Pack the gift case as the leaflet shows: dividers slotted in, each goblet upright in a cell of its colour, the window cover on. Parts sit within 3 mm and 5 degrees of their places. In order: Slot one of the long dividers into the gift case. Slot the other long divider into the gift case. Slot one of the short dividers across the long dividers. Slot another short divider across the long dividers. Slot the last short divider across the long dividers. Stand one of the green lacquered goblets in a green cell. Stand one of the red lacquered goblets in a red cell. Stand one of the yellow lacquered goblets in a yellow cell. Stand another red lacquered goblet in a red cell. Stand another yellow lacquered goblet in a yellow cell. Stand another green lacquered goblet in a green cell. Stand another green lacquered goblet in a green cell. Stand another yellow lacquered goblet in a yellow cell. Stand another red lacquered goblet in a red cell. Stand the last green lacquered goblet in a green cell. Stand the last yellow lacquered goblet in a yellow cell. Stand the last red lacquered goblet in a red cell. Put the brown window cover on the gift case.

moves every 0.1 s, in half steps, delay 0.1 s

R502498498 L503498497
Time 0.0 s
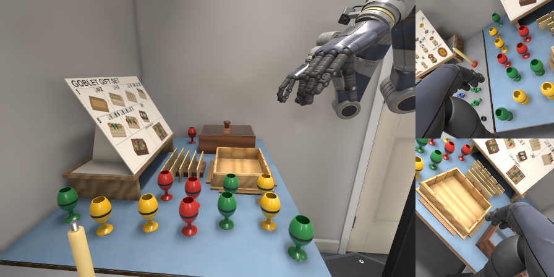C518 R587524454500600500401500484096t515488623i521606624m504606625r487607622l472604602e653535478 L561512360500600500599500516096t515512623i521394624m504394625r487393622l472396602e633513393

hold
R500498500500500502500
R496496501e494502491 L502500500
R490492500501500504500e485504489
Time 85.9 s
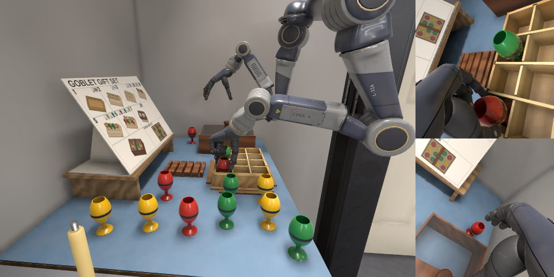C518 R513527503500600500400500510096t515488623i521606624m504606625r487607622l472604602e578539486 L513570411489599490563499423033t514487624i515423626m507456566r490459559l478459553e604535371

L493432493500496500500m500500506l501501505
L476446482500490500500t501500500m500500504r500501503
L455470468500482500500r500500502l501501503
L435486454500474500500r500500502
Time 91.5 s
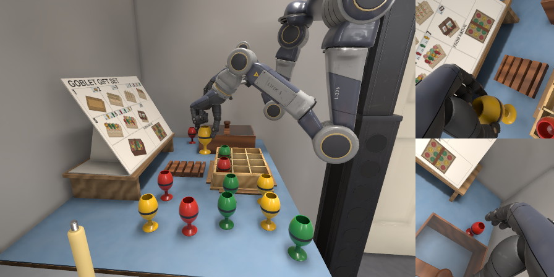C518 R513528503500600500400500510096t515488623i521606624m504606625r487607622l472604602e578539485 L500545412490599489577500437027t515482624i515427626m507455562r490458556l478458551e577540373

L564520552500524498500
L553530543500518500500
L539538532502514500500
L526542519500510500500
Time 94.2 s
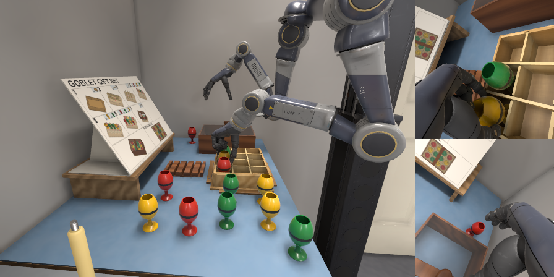C518 R513528503500600500400500510096t515488623i521606624m504606625r487607622l472604602e578539486 L515571425489599490563500423032t515487625i515424625m507456566r490458559l478459553e598537367

L500438496500498500500t500504500i500492500m500500506r500501505l501502503
L493432493500496500500m500500506l501502503
L476448482500490500500m500500504r500500504l501501503
L457468468500484500500r500500502l500500502
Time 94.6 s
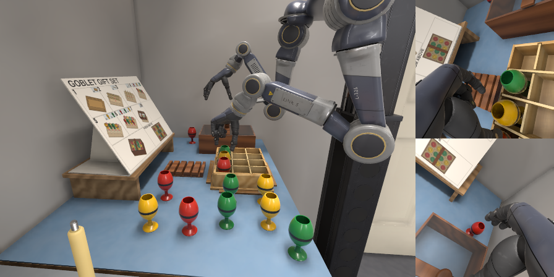C518 R513527503500600500400500510096t515488623i521606624m504606625r487607622l472604602e578539485 L513558424489599491565500424041t515492625i515415625m507456572r490459563l479461556e594538368

L437484454500476500500m500500502r500500502
L424494443500470500500l500500501
L417498438500466500500t500499500l500500501
L417498436500466500500
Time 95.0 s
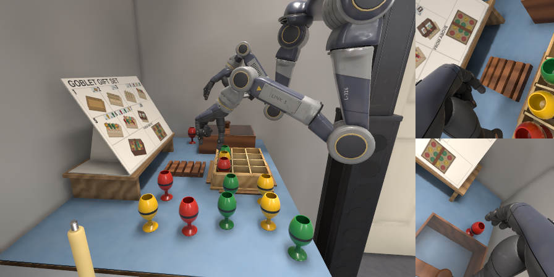C518 R513528503500600500400500510096t515488623i521606624m504606625r487607622l472604602e578539485 L499556414491599489578500438041t515492625i515415625m507456574r490460566l479462558e585540371

L417496438500466500500
L417496438500466502500
L418496440500468502500
L422498442500470502500
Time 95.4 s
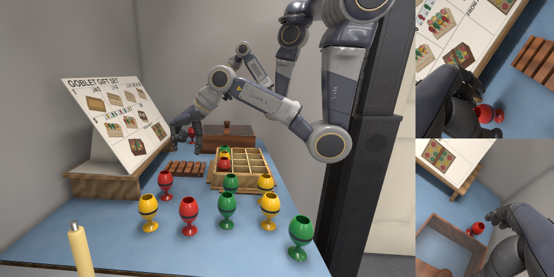C518 R513528503500600500400500510096t515488623i521606624m504606625r487607622l472604602e578539485 L480555400495599487592500460040t515491625i515415625m507456574r490459566l478461559e573540374

L439508452500474502500
L458522466500482500500
L478536482500490500500
L491540493
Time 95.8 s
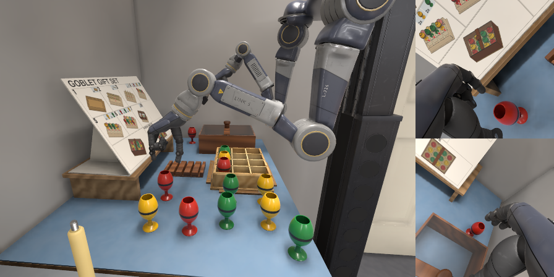C518 R513528503500600500400500510096t515488623i521606624m504606625r487607622l472604602e578539485 L468558391497599487597499476040t515491625i515415625m507456574r490459566l478461559e563539374

L500528498
hold
hold
hold
L504522500t500496500i500505500
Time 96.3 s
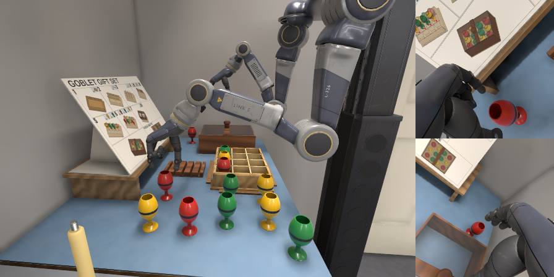C518 R513527503500600500400500510096t515488623i521606624m504606625r487607622l472604602e578539485 L467563391497599487597500477040t515491625i515415625m507456574r490459566l478461559e565539374

L506544499498500502500
L506550499t500496500i500505500
L502542500t500497500i500505500
L500526500t500497500i500505500
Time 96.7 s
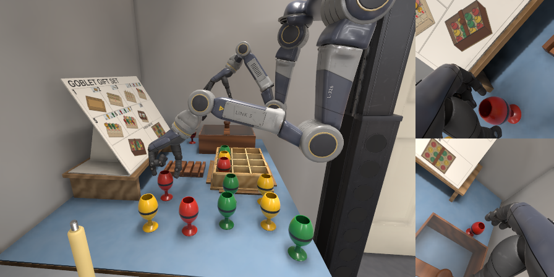C518 R513527503500600500400500510096t515488623i521606624m504606625r487607622l472604602e578539485 L468571391496599486597500477034t515487625i515420625m507456574r490459566l478461559e568540374

Lt500497500i500505500
Lt500496500i500505500
Lt500496500i500505500
Lt500499500i500502500
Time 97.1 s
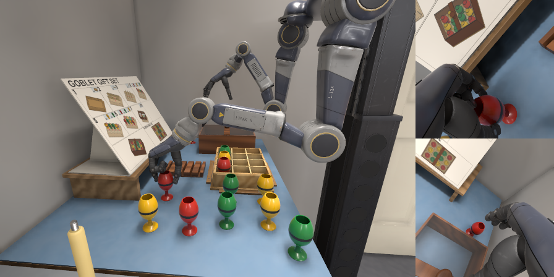C518 R513527503500600500400500510096t515488623i521606624m504606625r487607622l472604602e578539485 L467574391496599486597501477028t515484625i515426626m507456574r490459566l478461559e569540374

L504494500t501494499i501506499m500500499r500500499
L504472502t501490498i501510498m500500497r500500497l501499498
L507448505t501488498i501511498l501499497
L514434515500504500500t500487498i501512497m500500497r500500497
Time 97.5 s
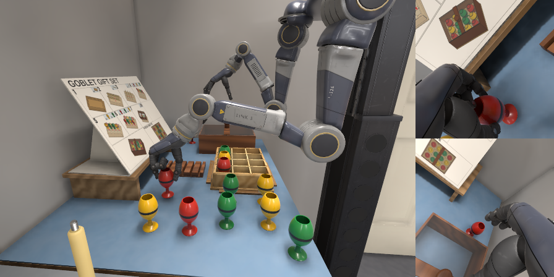C518 R513527503500600500400500510096t515488623i521606624m504606625r487607622l472604602e578539485 L468570391496599486597501477026t515483624i515427625m507456572r490459564l479461558e568540374

L523434526500508500500m500500497r500500497l501500498
L532440537500512500500i502512498m500500497r500500497l500500498
L539448546500514498500t502488498m500500497r500500497l500500498
L548458557500518498500
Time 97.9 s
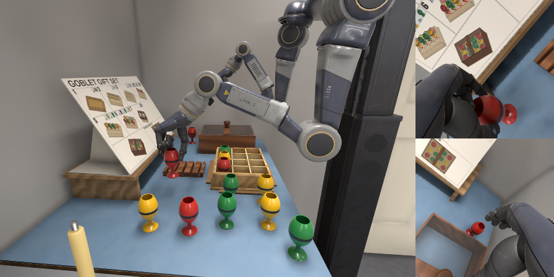C518 R513527503500600500400500510096t515488623i521606624m504606625r487607622l472604602e578539485 L473557398495599486595501470026t514483624i515428625m507456569r490460560l479461555e567540374

L555466567500520500500i501512498m500500497r500499497l500499498
L562474574500522500500
L564478576500524500500m500500497l500499498
L566480578500524500500t500488498r499499499
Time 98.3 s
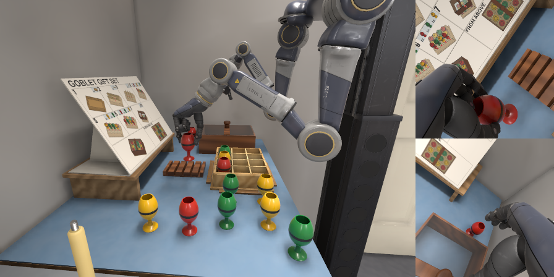C518 R513528503500600500400500510096t515488623i521606624m504606625r487607622l472604602e578539485 L485550413493599487590501456026t515483624i515427625m507456565r490459557l478460552e568540375

L566482578502524498500
L564482578502524498500m500499499r500499499l500499499
L564484578500524500500
L566486580500524500500
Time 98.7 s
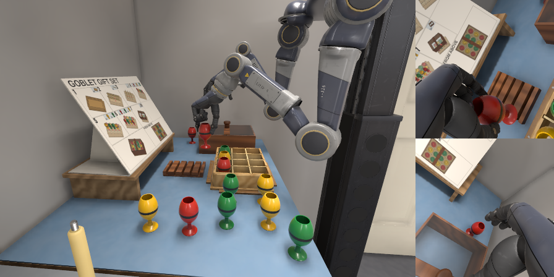C518 R513528503500600500400500510096t515488623i521606624m504606625r487607622l472604602e578539485 L499546430491599488580500440026t515482624i515427626m507456563r490458556l478459551e569540375

L564490578500524500500
L559500570500522500500
L553512563502518500500
L543528550502514500500
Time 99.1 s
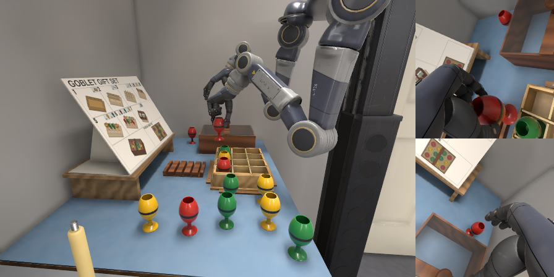C518 R513528503500600500400500510096t515488623i521606624m504606625r487607622l472604602e578539485 L512546447489599490569500427026t514482624i515427626m507455563r490458556l478458551e566539377

L532540535500512498500
L520546520
L511546509502504500500
L506528503
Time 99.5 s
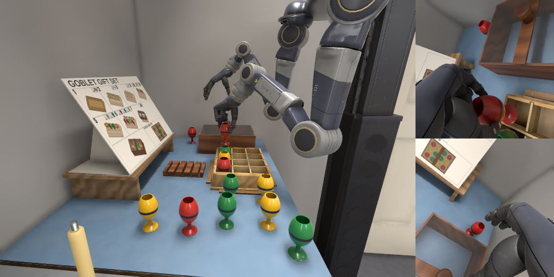C518 R513528503500600500400500510096t515488623i521606624m504606625r487607622l472604602e578539485 L518554454489599490564499423026t514482624i515427626m507455563r490458556l478458551e568540376

Lt502488498r499499500
L502500498
hold
L500502498t501489499i501511498
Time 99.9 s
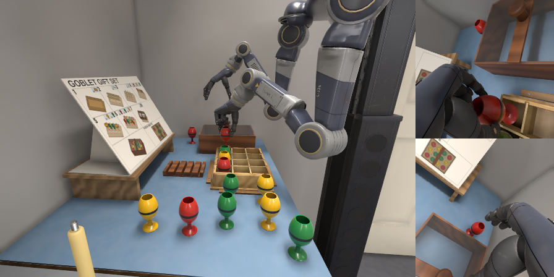C518 R513528503500600500400500510096t515488623i521606624m504606625r487607622l472604602e578539485 L518557454489599491563500422026t515482624i515427626m507455563r490457556l478458551e570540375

L500520498500500502500t501491499i501509498
L502542498502500504500t501492499i501508498
L502556498502500504500t501493500i501507499l501500501
L502558498t500494499m500500501r500501501
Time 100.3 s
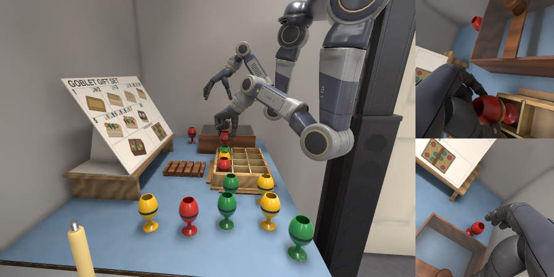C518 R513528503500600500400500510096t515488623i521606624m504606625r487607622l472604602e578539485 L518563454487599492563502422027t515483624i515427625m507455563r489457556l478458551e573540373

L502546498i500506499m500500502r500501502l501501502
L502530500t500494499
L502514500i500505499m500501502r500501502l500501502
Lt500494500m500501502
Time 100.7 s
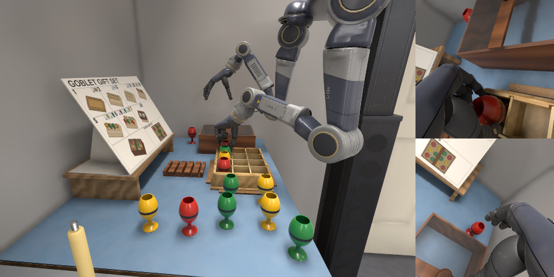C518 R513528503500600500400500510096t515488623i521606624m504606625r487607622l472604602e578539485 L518572454487599492563502422027t515483624i515427625m507455565r490458558l479459553e577540371

L502500498
Lt501495500m500500501
Lt501496500i501504500
Lt500499500i500501500
L502498498t500501500i500499500
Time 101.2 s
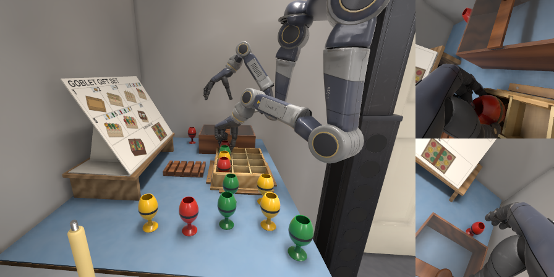C518 R513528503500600500400500510096t515488623i521606624m504606625r487607622l472604602e578539485 L518572454487599492563502422027t515483625i515427625m507456567r490459559l478460554e577540371

L502496498t500502500i500498500m500500499
L502492498t500503500i500497500
L502478500t500505500i500496500
L502460500t500507500i500491500m500500504r500500502l500500502
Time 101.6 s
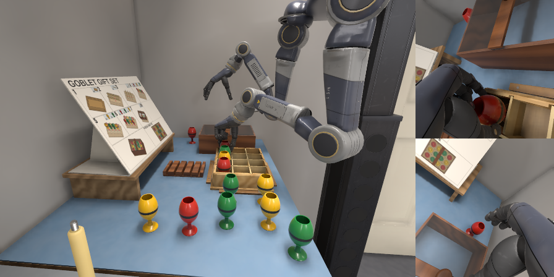C518 R513528503500600500400500510096t515488623i521606624m504606625r487607622l472604602e578539485 L518572454487599492563502422030t515485625i515424626m507456566r490459559l478460554e577540371

L502438500t500504500m500500506r500501505
L502422500m500500506
L502426500r500501503l501500502
L502444498m499500502r500500502
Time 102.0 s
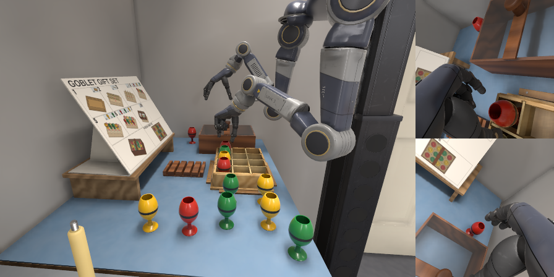C518 R513527503500600500400500510096t515488623i521606624m504606625r487607622l472604602e578539485 L518559454487599492563502422040t515491625i515416626m507456572r490460564l478460556e572540374

L502468498l500500502
Lm500500501r500500501
Ll500500501
hold
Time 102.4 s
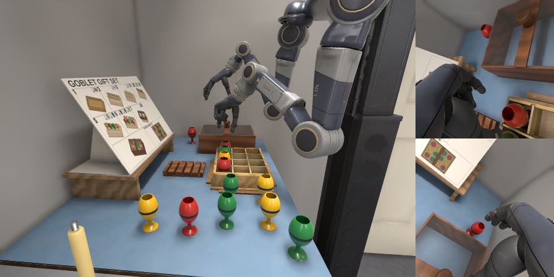C518 R513528503500600500400500510096t515488623i521606624m504606625r487607622l472604602e578539485 L518552454487599492563502422040t515491625i515416626m506456574r490460566l478460558e568540376

hold
Ll501501501
B496500500
B483500500
B468500500
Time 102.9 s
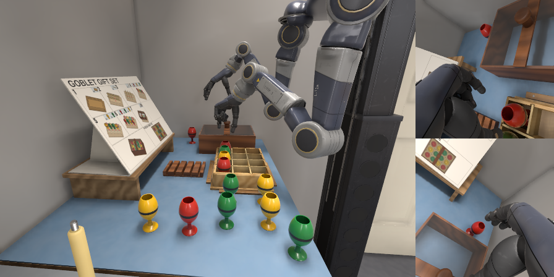C518 R513528503500600500400500510096t515488623i521606624m504606625r487607622l472604602e578539485 L518552454487599492563502422040t515491625i515416626m506456574r490460566l479461559e569540376

B456500500
B452500500
B457500500
B471500500
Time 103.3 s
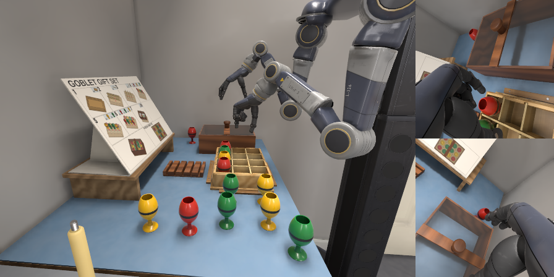C518 R534527501500600500400499510096t515488623i521606624m504606625r487607622l472604602e595539483 L539551452486599492563503422040t515491625i515416626m506456574r490460566l479461559e586540374

B488500500
hold
hold
hold
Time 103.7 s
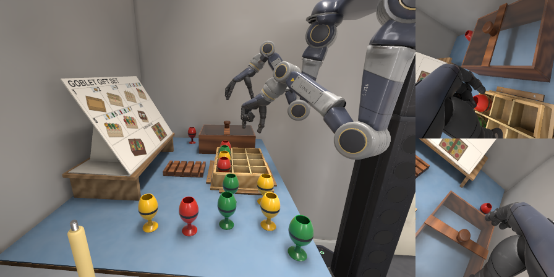C518 R538528500500600500400500510096t515488623i521606624m504606625r487607622l472604602e603539483 L543552452487599492563502422040t515491625i515416626m506456574r490460566l479461559e594540374

hold
hold
hold
hold
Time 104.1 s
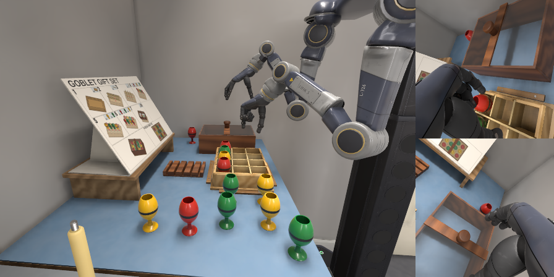C518 R538527500500600500400500510096t515488623i521606624m504606625r487607622l472604602e602539483 L543552452487599492563502422040t515491625i515416626m506456574r490460566l479461559e593540373

hold
hold
L501496468500496500500
L502494436500494500500
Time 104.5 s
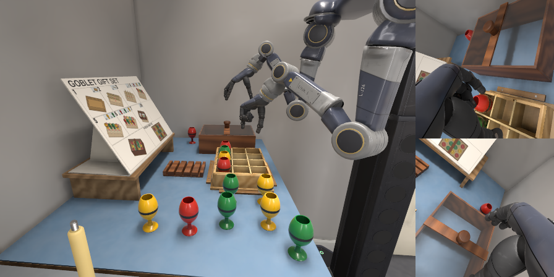C518 R537528500500600500400500510096t515488623i521606624m504606625r487607622l472604602e602539483 L542552451487599492563502422040t515491625i515416626m506456574r490460566l479461559e593540373

L501494411500490500500
L498494398500488500500
L495494392500488498500
L497494392500488498500
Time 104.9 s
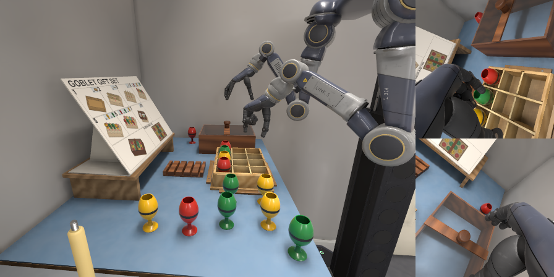C518 R538527500500600500400500510096t515488623i521606624m504606625r487607622l472604602e603539483 L542551431488599491569502428040t515491625i515416626m506456574r490460566l479461559e607540367

L497492394498488498500
L497492394498488498500
L497494392498488500500
L497496394498488500500
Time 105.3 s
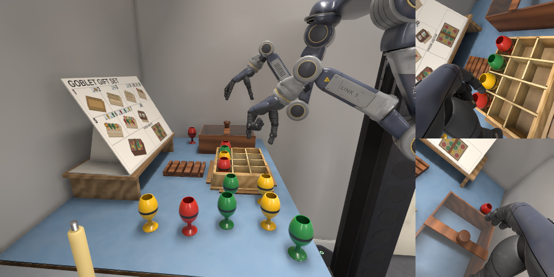C518 R538528500500600500400500510096t515488623i521606624m504606625r487607622l472604602e602539483 L541549408490599490575501434040t515491625i515416625m506456574r490460566l479461559e623537365

L499506406500490498500
L498518420500492498500
L498536436498492500500
L499550454498494500500
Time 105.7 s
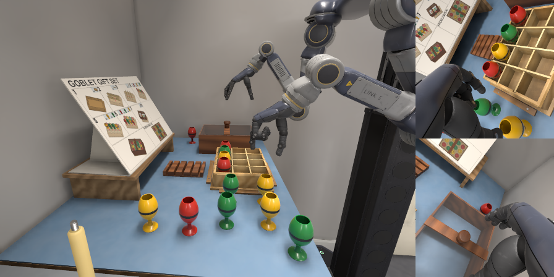C518 R538527500500600500400500510096t515488623i521606624m504606625r487607622l472604602e602539483 L540552388491599489580500440040t515491625i515416626m506456574r490460566l479461559e632534368

L501556472
L503552486500498500500
L502532496
hold
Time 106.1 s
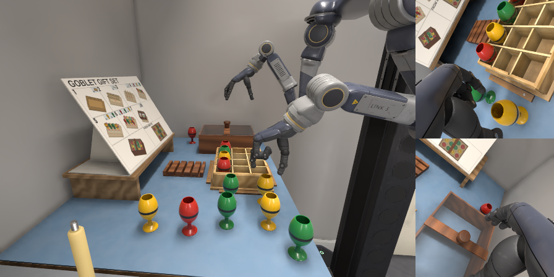C518 R538527500500600500400500510096t515488623i521606624m504606625r487607622l472604602e602539483 L540563383492599489581500442040t515491625i515416626m506456574r490460566l479461559e638531369

L502500500
hold
L502502500t500497500i500504500
L502520502t500496500
L504540502i500505500
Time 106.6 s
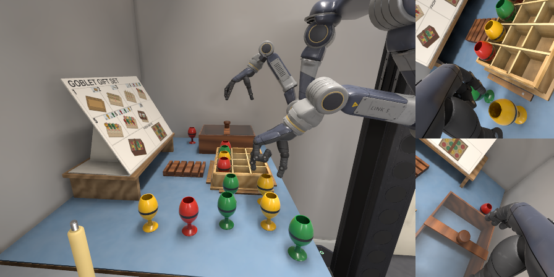C518 R538527500500600500400500510096t515488623i521606624m504606625r487607622l472604602e602539483 L540564383492599489581500442038t515490625i515418626m506456574r490460566l479461559e638530369

L504546502t500497500i500505500
L504542500t500497500i500505500
L504526500t500497500i500505500
L502508500t500496500i500505500
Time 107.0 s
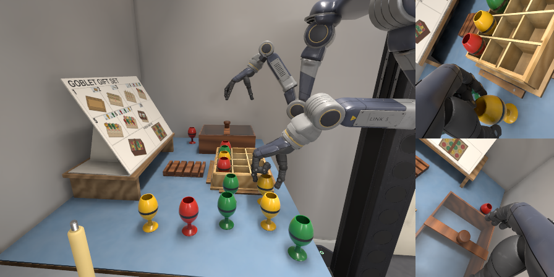C518 R538527500500600500400500510096t515488623i521606624m504606625r487607622l472604602e602539483 L541574383492599489581500442031t515486625i515424626m506456574r490460566l479461559e640529369

Lt500496500i500506500
Lt500500499i500501500
Lt500496499i500505499
L502494500t500491499i501509498m500500497r500500498l500500498
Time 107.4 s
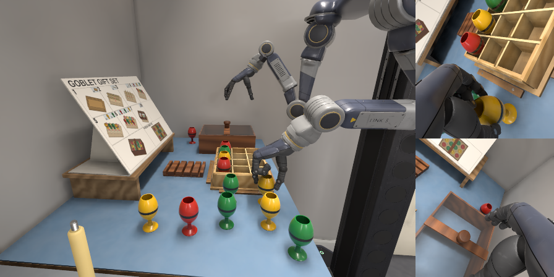C518 R538528500500600500400500510096t515488623i521606624m504606625r487607622l472604602e602539483 L541574383492599489581500442028t515484624i515426626m506456574r490460566l479461559e641529369

L500474502t501487499i502512498r500500497
L499452506500502500500m500500497r500500497l501500497
L494436519500506500500t501487498i501512498m500500497r500500497
L487432531500510500500m500500497r500500497l501499498
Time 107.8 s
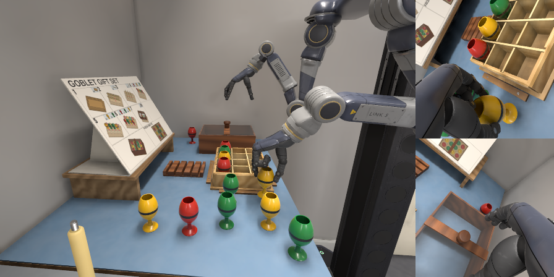C518 R538527500500600500400500510096t515488623i521606624m504606625r487607622l472604602e602539483 L540567384492599489581500441026t515483625i516428626m506456571r490460563l479461556e640530369

L478436544500514500500m500500497r500500497l500499498
L472444557500516500500
L469454567500520500500i502513497m500500497r500499497l500500498
L467466572500522500500
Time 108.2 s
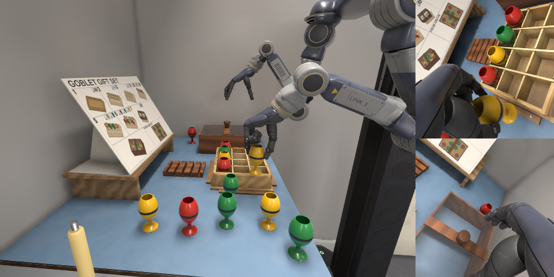C518 R538527500500600500400500510096t515488623i521606624m504606625r487607622l472604602e602539483 L534554395490599490574500432025t515482624i515427626m507456567r490460560l479460554e627536368

L472488563500518500500m500500497r500499498l500499498
L479506548500514500500
L489524529502510500500m500499498r500499498
L495534515
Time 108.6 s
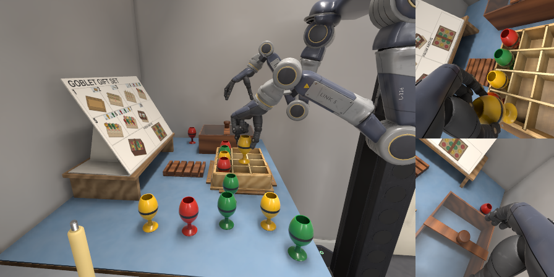C518 R538528500500600500400500510096t515488623i521606624m504606625r487607622l472604602e603539483 L528553408489599490564499423026t515483624i515428625m507456564r490459557l478459552e611539369

L500524504
L502508500500500502500r500498499l500499499
hold
hold
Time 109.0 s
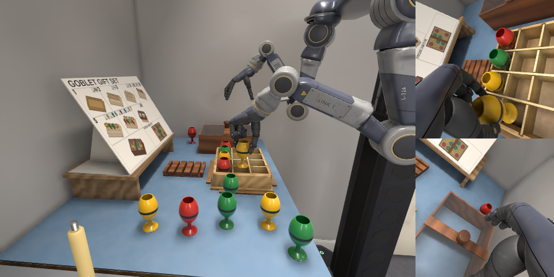C518 R538527500500600500400500510096t515488623i521606624m504606625r487607622l472604602e603539483 L528557409489599491563500423026t515483624i515428625m507455563r490457556l478458551e613539369

L498520502498500500500t501489498i501511498
L496544502496500500500t501491499i501509499
L500558502t500492499i500508499
L502560500t500493499i500507499m500500501r499501501l501501501
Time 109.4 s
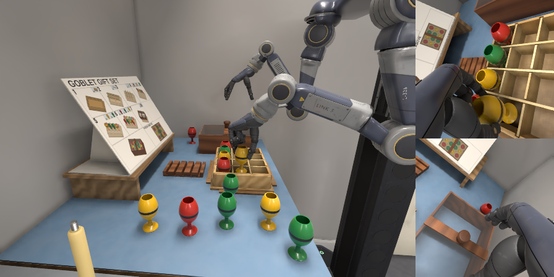C518 R538528500500600500400500510096t515488623i521606624m504606625r487607622l472604602e603539483 L527563410489599489563499423026t515483624i515427626m507455563r490457556l478458551e614539368

L502548498t500494499r499501502
L502530498i501506499m500500502r500501502l501501502
L502514500m500500502r500500502
Lt500494500m500501502
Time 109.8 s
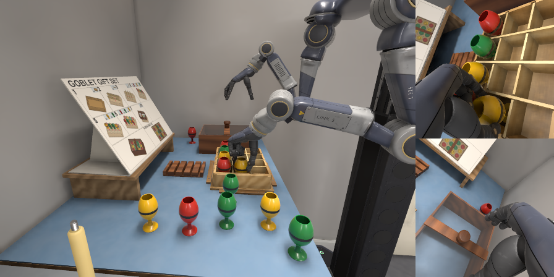C518 R538527500500600500400500510096t515488623i521606624m504606625r487607622l472604602e603539483 L527572409489599489563499423027t515483624i515428626m506455564r490458558l479459552e618538367

Lt500494500i501505499m500501502r500500501l500500501
Lr500501501
Lt500496499i500504499
Lt500499500i500501500r500499500
L502498500t500501500i500499500m500500499r500499499l500500499
Lt500502500i500498500
L502492500t500503500i500497500
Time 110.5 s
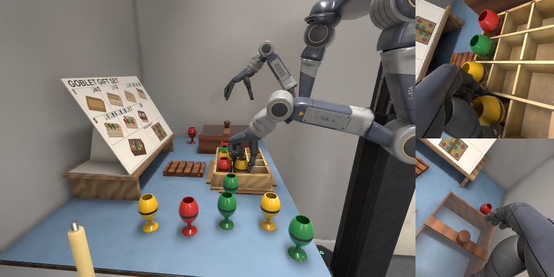C518 R538528500500600500400500510096t515488623i521606624m504606625r487607622l472604602e603539483 L527572410489599489563499423029t515485625i515426625m506456566r490458559l478459553e618538367

L502472498t500504500i500496500
L502450498t500507500i500490500m500500504r500502503l500500502
L497434492500498500500t500504500m500500506r500502504l500500503
L492428483500496500500m500500506r500501503l501502505
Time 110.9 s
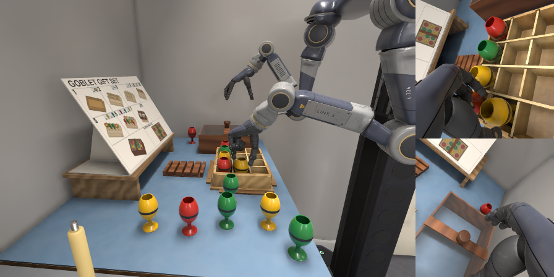C518 R538527500500600500400500510096t515488623i521606624m504606625r487607622l472604602e602539483 L527565409489599489564499423038t515491625i515419625m507457568r490459560l478459554e616539368

L484438461500488500500m500500504r500500502l501501504
L476456440500482500500r500500502l501501503
L466474423502478500500r500500502
L461488413502476500500m500500501r500500502l500500501
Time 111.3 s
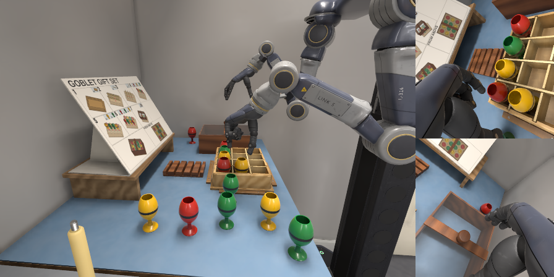C518 R538528500500600500400500510096t515488623i521606624m504606625r487607622l472604602e603539483 L523553400490599489571499430040t515491624i515415625m506457573r490460563l479461559e610540370

L466510423502478500500r500500502
L476532444502484500500
L489548469500490500500
L497552486
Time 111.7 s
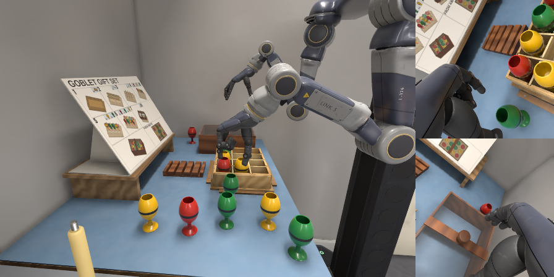C518 R538527500500600500400500510096t515488623i521606624m504606625r487607622l472604602e603539483 L516557385492599489580500441040t515491624i515415625m506457574r490460566l479461559e608540372

L502534496
hold
L502500500
hold
L502504500t500497500i500504500
